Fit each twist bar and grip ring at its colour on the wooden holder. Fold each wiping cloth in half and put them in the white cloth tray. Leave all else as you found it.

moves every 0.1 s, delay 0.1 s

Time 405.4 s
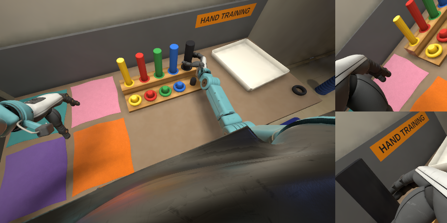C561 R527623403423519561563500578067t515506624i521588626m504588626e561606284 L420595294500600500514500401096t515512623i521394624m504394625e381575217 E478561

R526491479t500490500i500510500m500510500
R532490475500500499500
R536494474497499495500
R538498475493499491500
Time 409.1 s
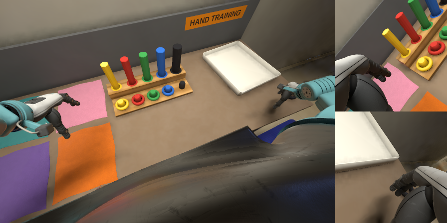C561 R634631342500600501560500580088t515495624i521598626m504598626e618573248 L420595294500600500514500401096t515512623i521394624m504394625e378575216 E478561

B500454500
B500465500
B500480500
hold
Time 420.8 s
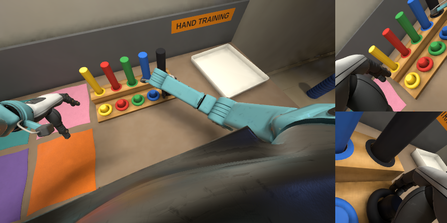C561 R498646365501600500545500589086t515497624i521597625m504600625e548597301 L420595294500600500514500401096t515512623i521394624m504394625e381575217 E478561

R500482500
R500471500m500496500
R500467500m500495500
R500472500
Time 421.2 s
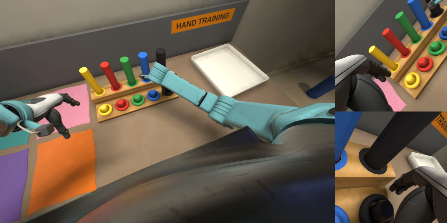C561 R498637365500600500545500589087t515497624i521597625m505600625e548596302 L420595294500600500514500401096t515512623i521394624m504394625e381575217 E478561

R500484500
hold
hold
hold
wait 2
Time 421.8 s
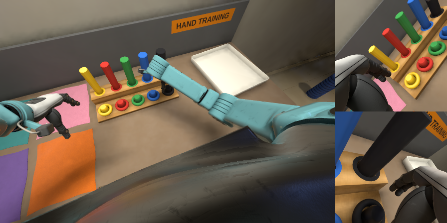C561 R498632365501600500545500589085t515497624i521597625m505598625e548595304 L420595294500600500514500401096t515512623i521394624m504394625e381575217 E478561

R499500500
hold
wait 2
R497495491500497500500t500506500i500495500m500495500 L499505500500499500500t500496501i500504501m500504500
R494490480500492500500t500511500i500489500m500489500 L498511499500498500500t500490501i500510501m500510500
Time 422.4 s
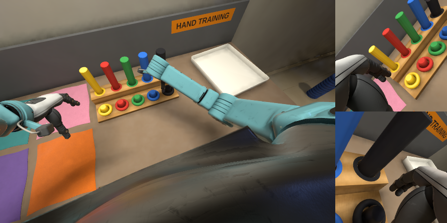C561 R498632365501600500545500589085t515497624i521597625m505598625e548595304 L420595294500600500514500401096t515512623i521394624m504394625e381575217 E478561

R490487469500488500500t500506500i500496500m499496500 L497517498500497500500t500489501i500512501m500512500
R486487463500485500500t500506500i500497500m500498500e510506494 L496521499500496500500t500487500i500512500m500512500
R479492461499484500500t500502500i500497500m500498500 L495522499500496500500t500488500i500511500m500512500
R474498462499483500500t500504500i500495500m500495500 L496522499500496500500t500496500i500502500m500501500
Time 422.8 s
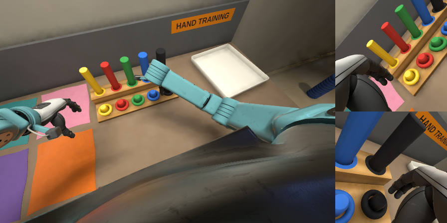C561 R494626353500600501530499595070t515505624i521590625m504591625e552597301 L419602294500600500518500402078t515500624i521407626m504406625e382577214 E478561

R471501463499483500500t500503500i500495500m500495500 L496523499500496500500t500485500i500510500m500506500
R470501463500483500500i500498500m500499500 L496523499500496500500t500497500i500503500
R470502463500484500500t500508500i500495500m500498500 L496522499501496500500t500491500i500505500m500504500
R471502464499484501500t500501500i500499500e490503494 L496522499501496500500t500503500i500499500m500502500
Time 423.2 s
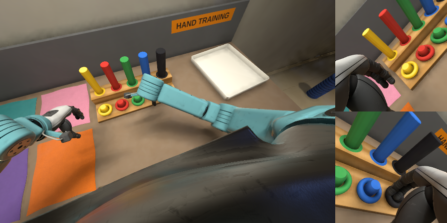C561 R483626337500600501506499600062t515509624i521585625m504586625e550600297 L417611293500600499524499403057t515487625i521417626m504413625e383580210 E478561

R471502464499484501500e490502495 L495523499500495501500
R471502465500484500500t500497500i500502500 L496522499500496501500
R474502467500485500500 L496520499500496500500
R477501471499487500500 L497518499500497500500
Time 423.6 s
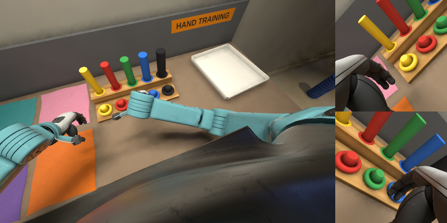C561 R470627321500600500482500598059t515510624i521583625m504585625e545601294 L415621293500600500530500405059t515490625i521416626m504415625e385582206 E478561

R482501478499490500500 L498514499500497500500
R487501485500493501500 L499509500
R493501492500496501500 L499505500
R498500497
